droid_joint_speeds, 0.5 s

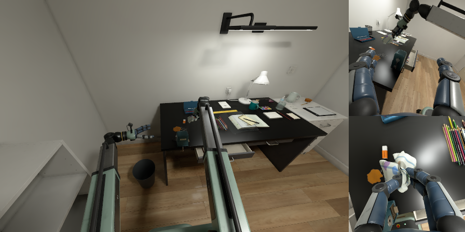R joints 10 96 272 1 -69 94, 838 -304 918, 45 -7 -89, -23 -97 -4, 0, tips 0 -7 147, 12 5 147, -12 5 149. L joints 16 83 146 86 -94 7, 641 91 973, 21 -97 -7, -94 -22 25, 126, tips 0 75 145, 12 -74 147, -12 -74 147. Torso joints 549. Camera 47 -10 1535, 80 -9 -60, -11 -99 0

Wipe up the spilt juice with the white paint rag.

[0.00, 0.00, 0.000, 0.00, 0.00, 0.00, 1.00, 0.000, 0.000, 0.000, 0.000, 0.000, 0.000, 0.000, 0.000, 0.000, 0.00, 0.00, 0.000, 0.00, 0.00, 0.00, 0.00, 0.000, 0.000, 0.000, 0.000, 0.000, 0.000, 0.000, 0.000, 0.000, 0.000]
